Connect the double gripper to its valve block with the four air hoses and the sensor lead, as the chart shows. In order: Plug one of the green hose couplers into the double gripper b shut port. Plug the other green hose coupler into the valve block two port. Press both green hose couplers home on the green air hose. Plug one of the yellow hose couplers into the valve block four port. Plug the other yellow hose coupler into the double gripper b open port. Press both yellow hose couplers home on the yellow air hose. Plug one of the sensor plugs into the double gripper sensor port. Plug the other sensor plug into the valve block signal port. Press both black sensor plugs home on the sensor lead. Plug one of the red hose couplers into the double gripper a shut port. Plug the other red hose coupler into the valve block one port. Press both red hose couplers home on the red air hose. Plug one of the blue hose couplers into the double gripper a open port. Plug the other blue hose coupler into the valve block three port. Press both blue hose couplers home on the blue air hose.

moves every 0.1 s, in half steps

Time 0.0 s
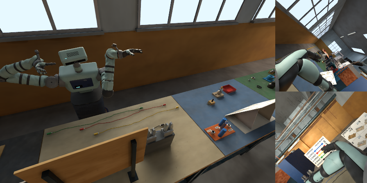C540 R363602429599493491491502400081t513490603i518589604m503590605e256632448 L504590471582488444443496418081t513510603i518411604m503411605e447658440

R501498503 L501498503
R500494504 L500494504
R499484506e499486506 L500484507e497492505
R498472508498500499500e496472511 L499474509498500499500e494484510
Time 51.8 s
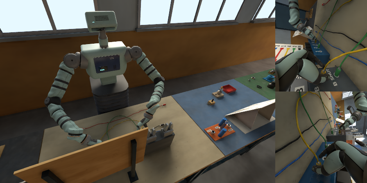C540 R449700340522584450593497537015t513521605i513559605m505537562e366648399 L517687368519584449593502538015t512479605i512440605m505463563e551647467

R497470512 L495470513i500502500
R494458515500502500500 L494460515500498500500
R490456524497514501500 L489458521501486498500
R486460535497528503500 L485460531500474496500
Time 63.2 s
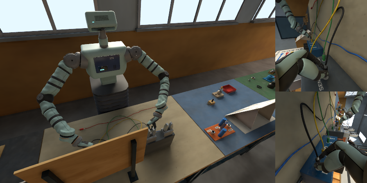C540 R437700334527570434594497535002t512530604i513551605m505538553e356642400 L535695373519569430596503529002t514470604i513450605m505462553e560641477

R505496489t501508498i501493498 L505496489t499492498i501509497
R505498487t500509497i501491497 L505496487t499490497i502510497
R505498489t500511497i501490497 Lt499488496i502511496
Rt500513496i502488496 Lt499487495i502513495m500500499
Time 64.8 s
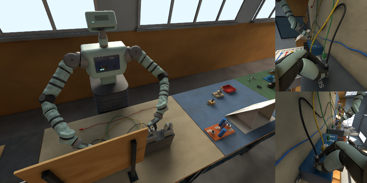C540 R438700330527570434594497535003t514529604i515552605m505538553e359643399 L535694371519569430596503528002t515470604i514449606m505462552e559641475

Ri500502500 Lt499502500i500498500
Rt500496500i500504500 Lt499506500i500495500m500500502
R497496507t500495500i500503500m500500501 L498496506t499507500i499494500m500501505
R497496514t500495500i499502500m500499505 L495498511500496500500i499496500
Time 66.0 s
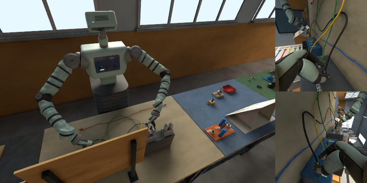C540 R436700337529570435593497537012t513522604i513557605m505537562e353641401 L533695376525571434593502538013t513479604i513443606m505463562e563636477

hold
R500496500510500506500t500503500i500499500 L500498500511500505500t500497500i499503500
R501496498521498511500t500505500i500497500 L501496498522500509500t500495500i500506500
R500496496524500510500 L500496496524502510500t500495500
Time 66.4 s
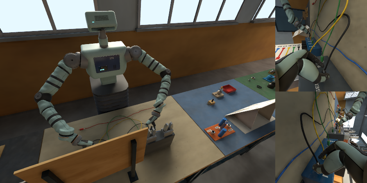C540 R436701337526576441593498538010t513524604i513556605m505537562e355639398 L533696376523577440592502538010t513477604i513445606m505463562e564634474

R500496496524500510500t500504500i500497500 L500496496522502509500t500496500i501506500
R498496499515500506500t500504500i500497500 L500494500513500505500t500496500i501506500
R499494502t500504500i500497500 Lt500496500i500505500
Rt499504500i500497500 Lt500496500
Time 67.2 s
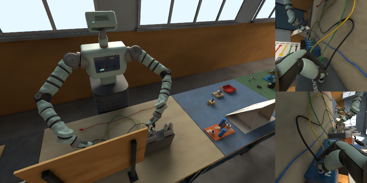C540 R436700336522584450593497537000t512532605i513549605m505537562e358636395 L533696376519584449593502538000t513469604i514454605m505463562e563632471

R505496493t501506498i501496499m500500499 L502496494t500498500i500499500m500500501
R506496492t501512496i501490496m500500497 L505494489
R505496489t501515494i502488495 L505496487t499497499i500501499
R506498485500500500500t500515494i502487495m500500497 L507496483500500500500
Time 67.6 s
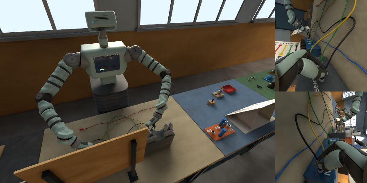C540 R437700335523584450593497538000t514533604i513548605m505537560e360637394 L534695374518584449593502537000t514469605i514452606m505463563e562633470

R508500480t500516494i502487495m500500497 L508498480
R509500478500500500500t500515494 L509500478
R508500475m500500497 L512500477t496497499i500502499
Lt497496499i500504499m500500499
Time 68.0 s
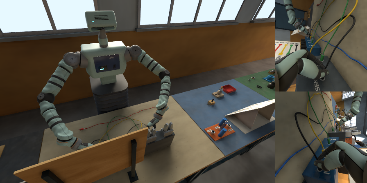C540 R437700333523584451592497538000t515534604i514548605m505537557e362638394 L534695373518584449593503537000t516469605i514452605m505463563e560634468

Lt498491497i501508497m500500498
Rm500500498 Lt498486495i502514495m500500497
Lt498484494i502515494
L508500486t499485494m500500498
R505500489t498509496i501492497m500500501 L506500492t498491496i501508497
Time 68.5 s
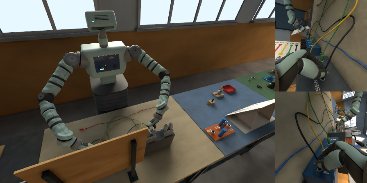C540 R437700333523584451592497538000t515534604i514548605m506537555e363638394 L534695373518584449593502537000t516468605i514454605m505463560e560634468

R502500496t498496499i500502499m500499504 L503500497t497502499i500497500m500500501
R499500502t497488500i499509500 L500500504t497510500i499489500m500501503
R497498507t498487501i499511501m500500506 L498498510t497511500i499488500
R496496509t498488501i499511502 L498496510t498511500i499488500m500500502
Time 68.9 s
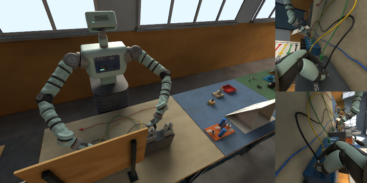C540 R437701333522584450593498538008t513525604i513554604m506536559e360637394 L534696373518584449593502538008t513475604i513446605m505464562e562633470

R495494511t499495500i499505501 L497494512t500505500i500495500
R494490510t500499500i500501500 L495488511t500501500i500499500
R495482511i500499500m500500501 L496482509i500502500
R497470512 L495470511
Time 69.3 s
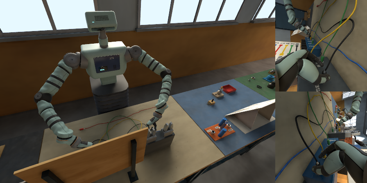C540 R436699335522584450593498538015t513520604i513559605m506537562e358636395 L534694375519584449593502538015t513480604i513441605m505463563e563631471

R494460515500502500500i500499500 L493458517500498500500
R490458524499516502500e466444493 L490452530501486498500
R488460534498530504500e466426488 L485452548501472498500
R484466543499532502500e468444500 L491464559499468497500
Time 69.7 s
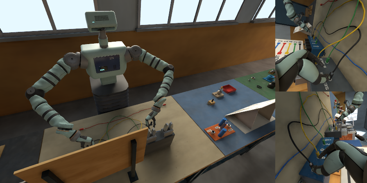C540 R435692339516584448596499529015t513520605i513558605m506537562e351624393 L532686380524584451589501545015t513480604i513442605m505463563e568623476

R485472548498532499500e466490519 L509482562497466497500
R483484547497534501500e465532538 L524496564497464497500
R478494543497536501500 L532506565499466497500
R474498541497536501500 L535508566500466496500
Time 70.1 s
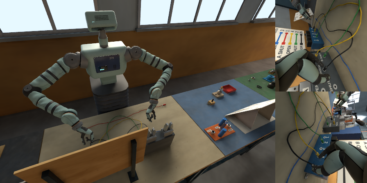C540 R430687349502583444600500504015t513520605i513558605m506537562e343627401 L535683394537582457575500566015t513480604i513442605m505463563e570629492

R472502542497536501500 L534508566500464496500
R471504544495536502500 L534508566500464496500
R472504547495536502500 L533510568500466496500
R473504545497536503500 L533510568500466496500
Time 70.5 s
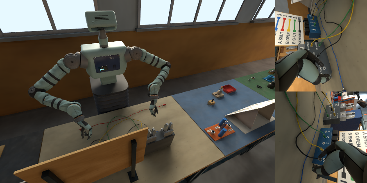C540 R423688360484581444597501474015t513520605i513558605m506537562e338638411 L544685411551581470552499585015t513480604i513442605m505463563e568633506

R471504544497536503500 L535510566500466496500
R471506544497536503500 L535510566500464496500e489506552
R473506545498536504500 L534510566500464496500
R474506543498536504500 L534510564500466496500
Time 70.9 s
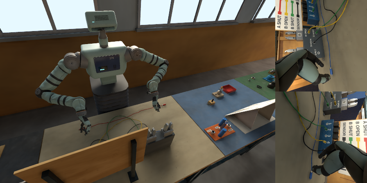C540 R416689369468580449586501449015t513520605i513558605m506537562e339649421 L552688426559579484528498596015t513480604i513442605m505463563e566634518

R474508541497536503500 L537510563500466496500
R475510540497536503500e521548548 L539512563500464494500
R475510540498536504500 L536512565500464494500
R477514540498536504500 L534514564500466496500
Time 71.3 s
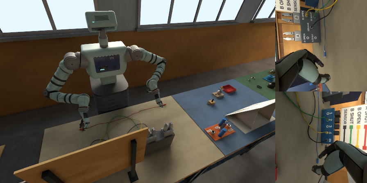C540 R410691378455579458569500427015t513520605i513558605m506537562e342659433 L561690440563577500502499600015t513480604i513442605m505463563e562635529

R476520538498536504500 L532518563500466496500
R477526536498534504500 L529526562502464496500e474518531
R479532535498534504500 L524534557502464496500
R482538529498536504500 L523544550502466494500
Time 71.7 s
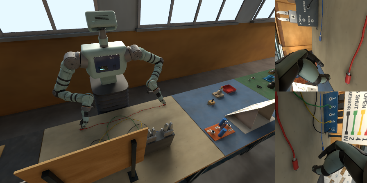C540 R405697387444577470547500412015t513520605i513558605m506537562e349667446 L568696454563576516476500597015t513480604i513442605m505463563e557638536

R486540523498532504500 L521548543502468496500
R492524514499518502500 L511530526501480498500
R498506506500506500500
hold
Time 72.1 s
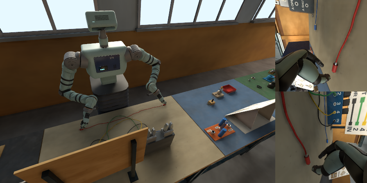C540 R403702390439576479532500405015t513520605i513558605m506537562e354671452 L571702461561575526461500592015t513480604i513442605m505463563e552643538

hold
hold
R498498499
hold
R496498498 L499498497
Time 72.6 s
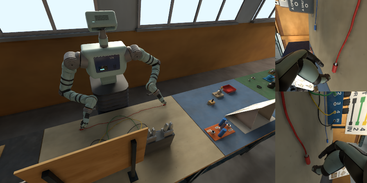C540 R402702390439576479532500405015t513520605i513558605m506537562e354671452 L570702460561575526461500592015t513480604i513442605m505463563e552643538

hold
hold
hold
R501516498500502500500e499500491 L498514499
R501532498 L496530498
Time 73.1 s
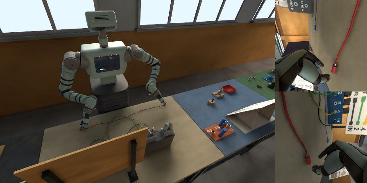C540 R402704390438576479532500405015t513520605i513558605m506537562e354671451 L570704460561575526461500592015t513480604i513442605m505463563e551644538

R501528498500502500500 L496528498
R501520498 L497520501
R500518500 L497516501
R497514501 L498512499
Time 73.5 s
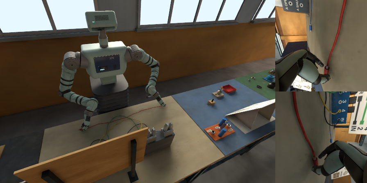C540 R403710390438576480531500405015t513520605i513558605m506537562e355671451 L570710460561575526461500592015t513480604i513442605m505463563e550647537

R498506499 L498506499
hold
R500498500
Lt500499500
Lt501493499i501506499m500500499
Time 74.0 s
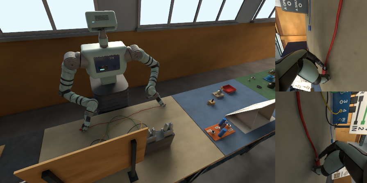C540 R403711390438576480531500405015t513520605i513558605m506537562e355671450 L570711460561575526461500592014t512480604i513442605m505463563e549648536

Lt501487497i501512497m500500497
Rt500505500i500495500
Lt501489497i501510497m500500497
Rt500505500i500494500 Lm500500497
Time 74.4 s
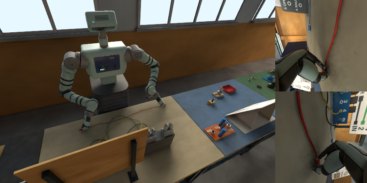C540 R403711390438576480531500405010t513523605i513555606m506537562e355671451 L570711460561575526461500592003t513472603i513449603m506463560e549648536

Rt500504500i501494500 Lt501490497
Rt500504500i501494500 Li502509497m500500497
Rt500505500i501494500 Lt501489497i502510497
Rt500502499i500496499 Li502511497m500500497
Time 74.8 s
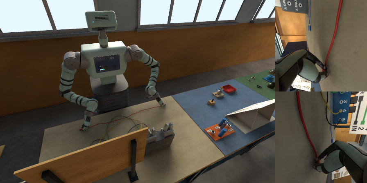C540 R403711390438576480531500405004t513527605i513550606m506537562e355671450 L570711460561575526461500592002t513471603i514450604m506463556e549648536

Rt501508497i502491496m500500498 Lt501489496
Rt501512496i502488495m500500497 Lt501488496i501512496m500500498
Rt501508498i501493498 Lm500499498
Rm500500497
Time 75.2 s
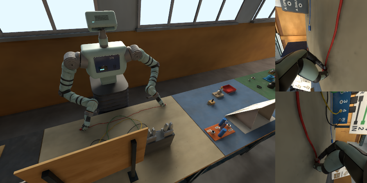C540 R403711390438576480531500405003t513527604i513549605m506537560e355671451 L570711460561575526461500592002t513471603i513450604m506463554e549648536

Rt501507498i501493498m500500497
hold
hold
R506476500m500500497 L493476495e505494498
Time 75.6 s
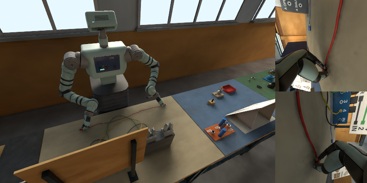C540 R403710390438576480531500405003t513527604i513549606m506537557e355671450 L570710460561575526461500592003t513471603i513450604m506462553e549648536

R519454501500496500500 L487452488498502499500e509490499
R540438493500482500500 L483438467498516499500e521480491
R559430483500470500500 L479432446500530500500e534470480
R566428475498464499500t501508498m500501499 L479430435500534500500t501487496i502513495e540466471
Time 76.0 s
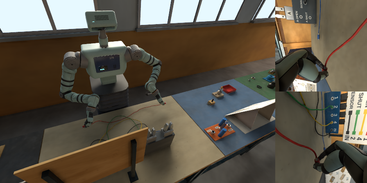C540 R413696387442576470546500411003t513527604i513549606m506537555e358672446 L566697451565575516476501597002t513471603i513450604m506462553e554643534

R568430472498462499500t501510497i501491496m500501498 L483432430500536500500e543462464
R570432472500462500500t501511497i502489496 L485432427500538500500
R570432472501464498500t501513496i502488495e533492436 L485432427498536499500
R569430474499464497500t502515495i503487495e534486432 L484430429497536501500
